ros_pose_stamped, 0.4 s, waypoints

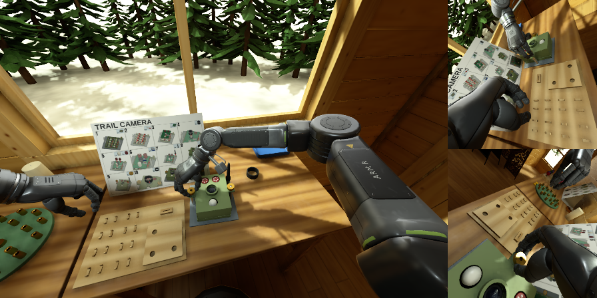R 440 23 88, 0 -1 -100, -18 98 -1, 19, tips 13 27 125, 23 60 126, 6 63 125, -10 43 56, -22 42 51. L 379 289 172, 0 1 -100, -51 86 0, 13, tips 15 -33 125, 24 -61 126, 7 -61 126, -10 -41 66, -22 -39 59. Base. Camera 97 -18 565, 74 -17 -65, -22 -98 1
right_pose: {position: {x: 0.4399, y: 0.0233, z: 0.0878}, orientation: {x: -0.092, y: 0.996, z: -0.004, w: 0.000}}
right_gripper: {position: 0.0194}
right_thumb: {thumb_x: 0.0127, thumb_y: 0.0270, thumb_z: 0.1247}
right_index: {index_x: 0.0235, index_y: 0.0601, index_z: 0.1257}
right_middle: {middle_x: 0.0061, middle_y: 0.0627, middle_z: 0.1251}
right_ring: {ring_x: -0.0101, ring_y: 0.0426, ring_z: 0.0559}
right_little: {little_x: -0.0219, little_y: 0.0416, little_z: 0.0512}
left_pose: {position: {x: 0.3790, y: 0.2890, z: 0.1720}, orientation: {x: -0.262, y: 0.965, z: 0.003, w: 0.000}}
left_gripper: {position: 0.0129}
left_thumb: {thumb_x: 0.0150, thumb_y: -0.0329, thumb_z: 0.1247}
left_index: {index_x: 0.0242, index_y: -0.0608, index_z: 0.1257}
left_middle: {middle_x: 0.0066, middle_y: -0.0607, middle_z: 0.1257}
left_ring: {ring_x: -0.0100, ring_y: -0.0405, ring_z: 0.0661}
left_little: {little_x: -0.0217, little_y: -0.0394, little_z: 0.0592}
base: {forward: 0.0000, left: 0.0000, turn_left: 0.000}

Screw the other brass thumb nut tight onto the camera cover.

right_pose: {position: {x: 0.4383, y: 0.0247, z: 0.0862}, orientation: {x: 0.164, y: 0.986, z: -0.005, w: -0.002}}
right_gripper: {position: 0.0043}
right_thumb: {thumb_x: 0.0171, thumb_y: 0.0422, thumb_z: 0.1207}
right_index: {index_x: 0.0223, index_y: 0.0518, index_z: 0.1234}
right_middle: {middle_x: 0.0060, middle_y: 0.0573, middle_z: 0.1231}
right_ring: {ring_x: -0.0105, ring_y: 0.0421, ring_z: 0.0564}
right_little: {little_x: -0.0213, little_y: 0.0411, little_z: 0.0515}
left_pose: {position: {x: 0.3791, y: 0.2898, z: 0.1718}, orientation: {x: -0.263, y: 0.965, z: 0.002, w: 0.000}}
left_gripper: {position: 0.0122}
left_thumb: {thumb_x: 0.0151, thumb_y: -0.0330, thumb_z: 0.1247}
left_ring: {ring_x: -0.0101, ring_y: -0.0406, ring_z: 0.0656}
left_little: {little_x: -0.0215, little_y: -0.0394, little_z: 0.0592}
